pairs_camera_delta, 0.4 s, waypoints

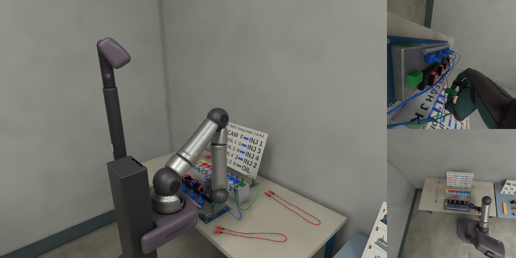R 121 329 1326, 48 14 87, -86 -15 49, 2, tips 19 34 106, 19 57 107, 7 45 63, -10 43 56, -22 42 51. Base. Camera 903, -4 -95 -32

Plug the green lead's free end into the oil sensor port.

position x=-2 y=+32 z=+14 rotation rx=+1.1 ry=+2.3 rz=-1.5 grip=-2 thumb thumb_x=-1 thumb_y=+7 thumb_z=-3 index index_x=+2 index_y=-8 index_z=-5 middle middle_x=+0 middle_y=+0 middle_z=+0 ring ring_x=+1 ring_y=-1 ring_z=+1 little little_x=+0 little_y=+0 little_z=+0 | base forward=+1 left=+0 turn_left=+0.0
